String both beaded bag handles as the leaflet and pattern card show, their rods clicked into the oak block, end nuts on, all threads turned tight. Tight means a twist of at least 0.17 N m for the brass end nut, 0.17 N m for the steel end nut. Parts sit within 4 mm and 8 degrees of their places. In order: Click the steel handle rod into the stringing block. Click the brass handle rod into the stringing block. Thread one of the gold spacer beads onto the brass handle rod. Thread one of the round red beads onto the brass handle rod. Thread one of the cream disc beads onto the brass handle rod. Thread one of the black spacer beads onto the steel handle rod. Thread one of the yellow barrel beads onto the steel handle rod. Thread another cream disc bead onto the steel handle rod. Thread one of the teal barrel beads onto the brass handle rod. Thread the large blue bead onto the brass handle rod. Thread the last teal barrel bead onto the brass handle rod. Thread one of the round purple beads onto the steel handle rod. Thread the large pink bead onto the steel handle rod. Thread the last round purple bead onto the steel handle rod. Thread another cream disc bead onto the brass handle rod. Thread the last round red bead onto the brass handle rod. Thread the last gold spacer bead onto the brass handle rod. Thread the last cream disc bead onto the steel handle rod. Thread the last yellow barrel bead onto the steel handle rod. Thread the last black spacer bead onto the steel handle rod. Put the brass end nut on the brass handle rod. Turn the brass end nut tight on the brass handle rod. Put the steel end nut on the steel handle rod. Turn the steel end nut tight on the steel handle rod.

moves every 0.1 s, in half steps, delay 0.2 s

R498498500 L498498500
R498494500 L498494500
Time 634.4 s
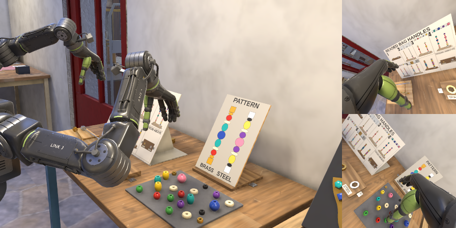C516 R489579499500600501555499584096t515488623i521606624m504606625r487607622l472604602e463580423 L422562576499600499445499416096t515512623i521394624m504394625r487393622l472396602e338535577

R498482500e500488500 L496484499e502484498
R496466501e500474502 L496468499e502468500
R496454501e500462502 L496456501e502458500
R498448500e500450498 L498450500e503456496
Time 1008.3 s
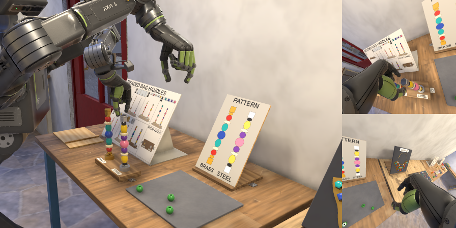C516 R504537465500600500597500475020t515522625i515572625m506543573r490540566l479539559e429515419 L458579523500600500457500410020t515478625i515429626m506457574r490460566l479461559e437516574

L498512500
hold
hold
L496498503
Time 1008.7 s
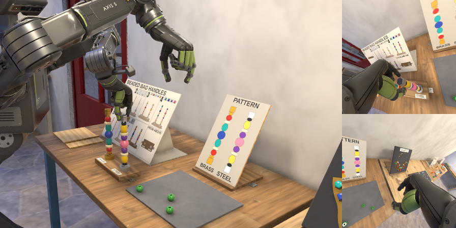C516 R504537465500600500597500476020t515522625i515572625m506543573r490540566l479539559e429515419 L459582523500600500457500410020t515478625i515429626m506457574r490460566l479461559e437518573

hold
Lt500493500i500506500
L498498502
Lt500493500i500506500
Lt500495500i500507500
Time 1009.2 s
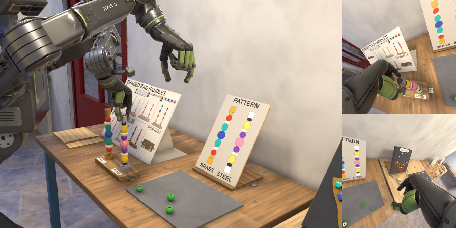C516 R504537465500600500597500476020t515522625i515572625m506543573r490540566l479539559e429515419 L459582523500600500457500410013t515473625i515433626m506457574r490460566l479461559e437518573

Lt500495500i500507500
Lt500495499i500502499
Li501507497
Lt501490497i502513496m500500497r500500497l500499498
Lt501486495i503518495l501500497
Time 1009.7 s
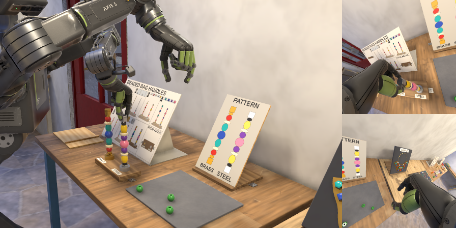C516 R504537465500600500597500476020t515522625i515572625m506543573r490540566l479539559e429515419 L459582523500600500457500410008t515469625i515435626m506457574r490460566l479461559e437518573

Lm500500497r500500497l501500497
Lm500500497r500500497l501499497
Li502516495m500500497l501500498
Lt501486496m500500497r500500497l500500498
Lm500500497r500499497l500500498
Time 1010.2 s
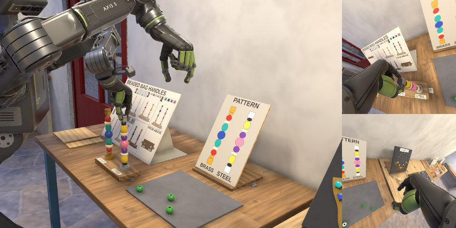C516 R504537465500600500597500476020t515522625i515572625m506543573r490540566l479539559e429515419 L459582523500600500457500409007t515469624i516437626m507456571r490460562l479461556e437518573

L496500501
L496504501m500500497r500499497l500499498
hold
Lm500500497r500499498
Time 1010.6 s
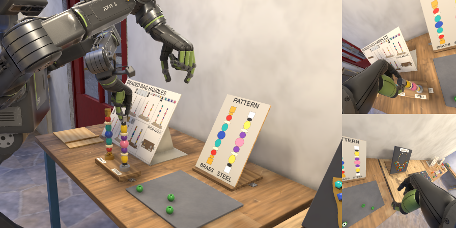C516 R504537465500600500597500476020t515522625i515572625m506543573r490540566l479539559e429515419 L459582523500600500457500409007t515468624i515437626m507456567r490459559l479460553e437518573

Lm500499498l500499499
hold
L498504500498502500500
L498502500498524500500
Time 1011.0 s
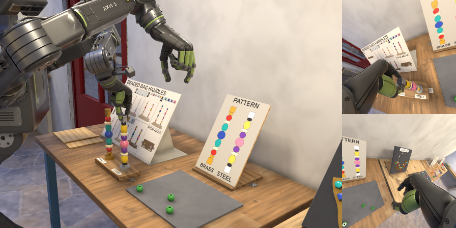C516 R504537465500600500597500475020t515522625i515572625m506543573r490540566l479539559e429515419 L459582523500600500457501410007t515468624i515437626m507456563r490458556l478459551e437518573

L498502500500550500500
L498502502500576500500
L498502500500596500500
L500502500500604500500
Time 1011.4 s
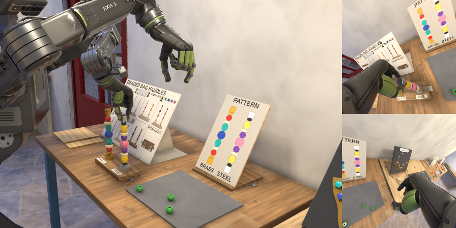C516 R504537465500600500597500476020t515522625i515572625m506543573r490540566l479539559e429515419 L459582523500600500429500429007t515469624i515437626m507455563r490458556l478459551e437517580

L500502500500604500500e500526595
L500502500500606500500
L500502500500606500500
L500502498500604500500
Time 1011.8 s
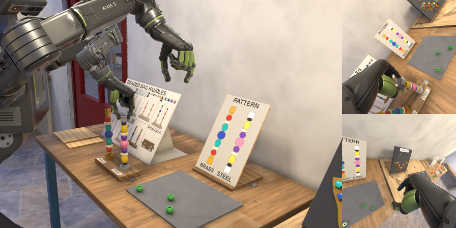C516 R504537465500600500597500476020t515522625i515572625m506543573r490540566l479539559e429515420 L459582523500600500400500491008t514469624i515438626m507455563r490458556l478459551e437519594

L500502498500600498500e482534577
L500502498500594498500
L500502498500586500500t503484495i502512496r500499499
L500502498498582500500
